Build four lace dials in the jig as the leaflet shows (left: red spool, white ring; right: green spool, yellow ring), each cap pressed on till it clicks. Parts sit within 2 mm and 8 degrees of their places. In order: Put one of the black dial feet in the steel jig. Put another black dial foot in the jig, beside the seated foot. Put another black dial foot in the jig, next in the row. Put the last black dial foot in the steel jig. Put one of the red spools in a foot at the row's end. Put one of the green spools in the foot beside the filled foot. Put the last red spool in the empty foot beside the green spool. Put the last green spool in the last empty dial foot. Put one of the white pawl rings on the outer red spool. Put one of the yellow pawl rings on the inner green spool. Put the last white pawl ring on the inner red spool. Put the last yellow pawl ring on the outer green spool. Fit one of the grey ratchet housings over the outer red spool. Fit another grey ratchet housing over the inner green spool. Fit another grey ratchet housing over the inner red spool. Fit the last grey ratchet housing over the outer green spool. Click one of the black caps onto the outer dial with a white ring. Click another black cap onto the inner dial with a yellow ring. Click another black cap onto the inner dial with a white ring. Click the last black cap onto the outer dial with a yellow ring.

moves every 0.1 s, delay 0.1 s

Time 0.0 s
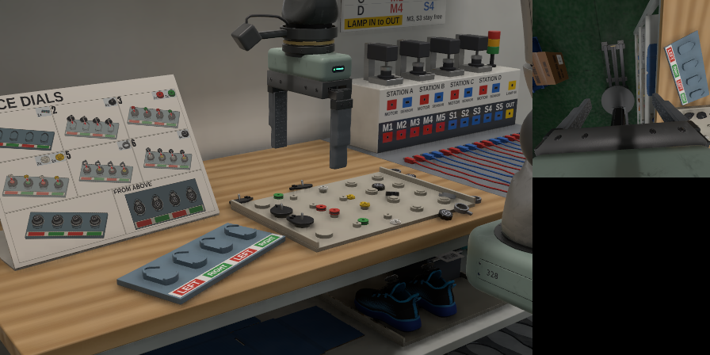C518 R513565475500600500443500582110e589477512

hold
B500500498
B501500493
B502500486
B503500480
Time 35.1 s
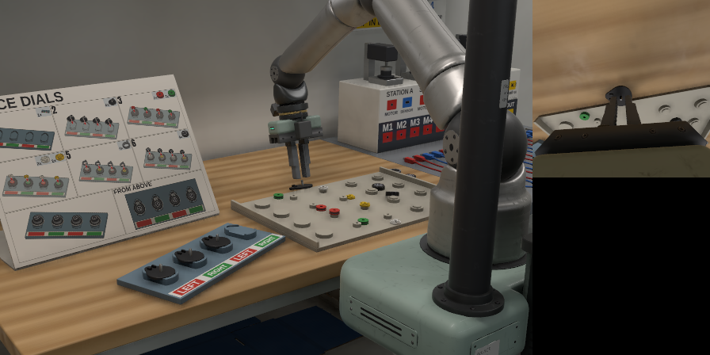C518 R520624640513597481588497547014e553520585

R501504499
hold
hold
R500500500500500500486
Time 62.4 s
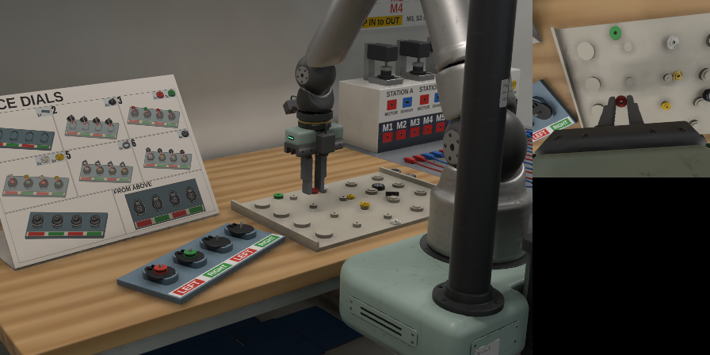C518 R520614592500600500582500557020e560486549

R467488464
R466491463
R465493463
R465496463
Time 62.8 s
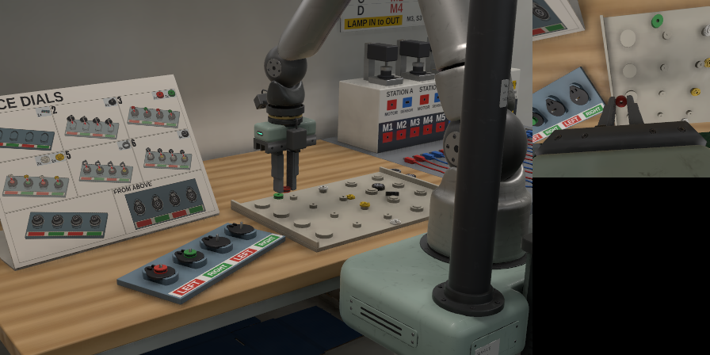C518 R507610577500600500582500557020e556484543

R466497463
R466499463
R465502462
R466505463
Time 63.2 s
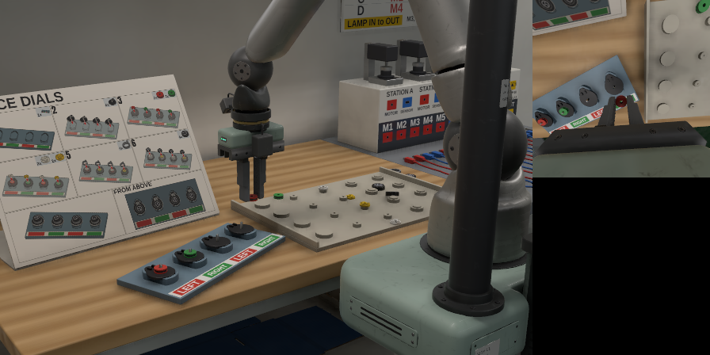C518 R491609561500600500582500557020e549484537

R470509468
R476513474
R485516485e484509504
R495516494
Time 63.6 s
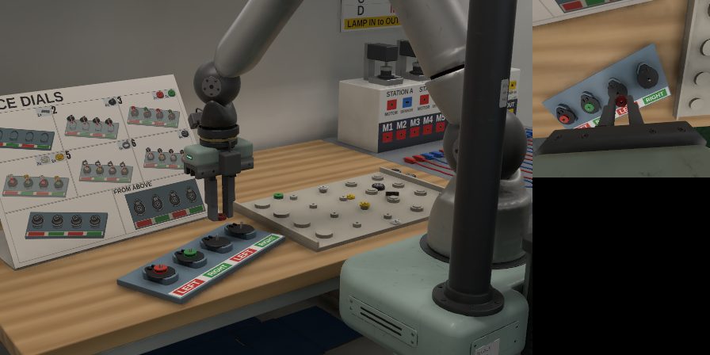C518 R479615548500600500582500557020e537488536

R499511499
R500506500
R500503500
hold
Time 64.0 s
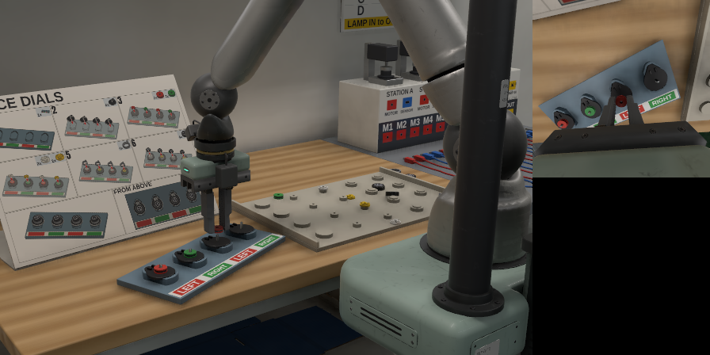C518 R479618548500600500582500557020e536490537

hold
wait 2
R500502500
R500504500
R500505500
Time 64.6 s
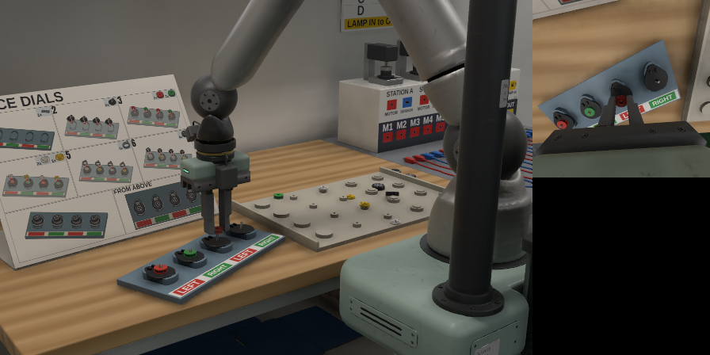C518 R479619548500600500582500557020e535490537

R500505500
R500506500
R500506500
R500505500
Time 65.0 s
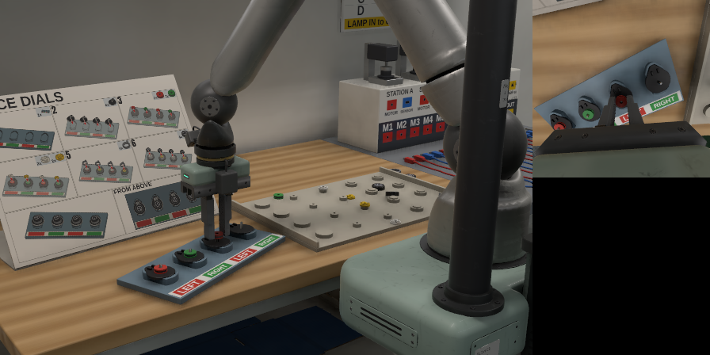C518 R478622548500600500582500557020e533492538

R500504500
hold
R500501500
hold
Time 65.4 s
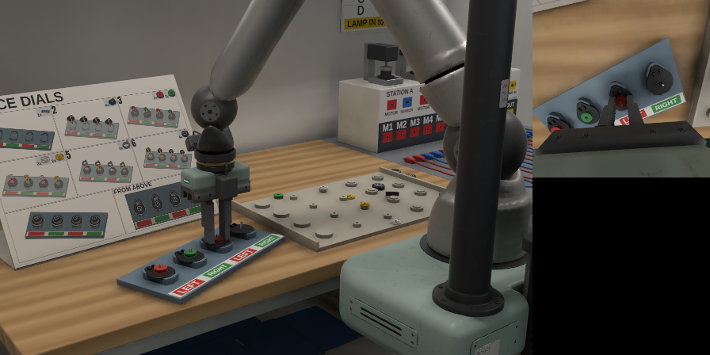C518 R478623548500600500582500557020e532492538

hold
R500500500500500500510
hold
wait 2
R500494501
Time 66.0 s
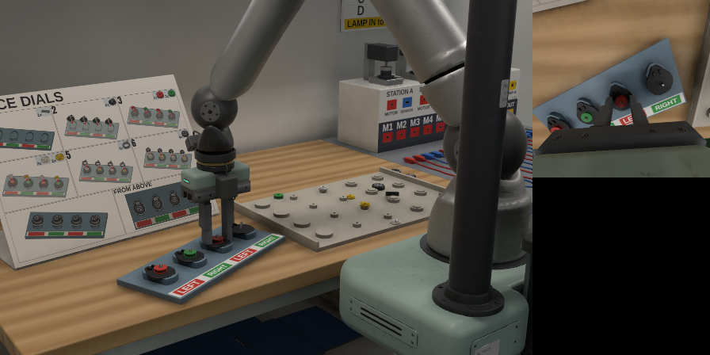C518 R479623548500600500582500557030e532492538

R501483501
R504477509
R509477522
R513481535
